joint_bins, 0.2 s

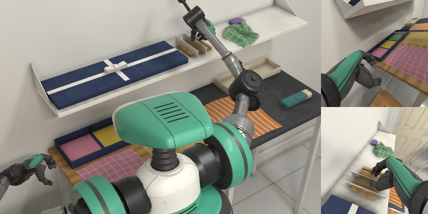R joints 108 56 -72 63 -137 91 -85, 637 -548 1161, 47 1 -88, 1 -100 0, 16, tips 15 31 125, 24 62 126, 6 62 125, -10 40 66, -22 39 60. L joints 83 76 -90 111 116 -26 -15, 499 179 905, 0 -47 -88, -82 50 -27, 50, tips 15 -14 124, 24 -79 125, 6 -79 125, -10 -40 66, -22 -39 59. Torso joints 229. Base. Camera -730 531 2119, 67 -44 -60, -55 -83 0

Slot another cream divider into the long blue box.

123 127 127 126 128 122 131 42 128 128 128 128 128 128 128 128 128 128 128 128 128 128 128 128 128 128 128 128 128 128 133 128 128 128 128 128 128 128 128 128 128 128 128 128 128 128 128 128 128 128
